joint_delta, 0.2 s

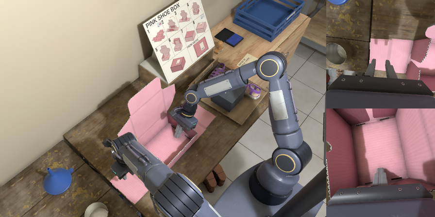R joints 4 42 17 98 -11 42 -69, 483 -64 18, -1 40 -91, 100 -7 -4, 0. L joints -11 26 -9 97 -22 57 16, 481 230 96, 6 4 -100, 4 -100 -3, 28. Torso joints 488. Base. Camera 81 467 1124, 40 -43 -81, -73 -68 0

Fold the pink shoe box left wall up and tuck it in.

R509512504501505495492500 L551537477486482483453472 B500500500
